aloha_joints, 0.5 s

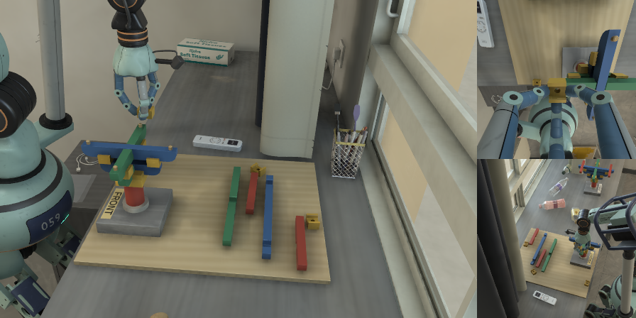R joints -23 -17 122 -4 65 126, 262 108 1040, -1 0 -100, -19 -98 0, 20, tips 0 -21 147, 20 12 146, -8 5 147. Torso joints 186. Base. Camera 801 -591 1466, -33 77 -54, 91 41 3
[-0.405, -0.289, 2.137, -0.073, 1.135, 2.191, 0.14, 0.000, -0.021, 0.147, 0.020, 0.012, 0.146, -0.008, 0.005, 0.147, 0.186, 0.000, 0.000, 0.000]

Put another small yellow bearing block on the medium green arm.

[-0.397, -0.292, 2.173, -0.073, 1.105, 2.184, 0.04, 0.000, -0.017, 0.146, 0.016, 0.008, 0.145, -0.007, 0.004, 0.147, 0.186, 0.000, 0.000, 0.000]
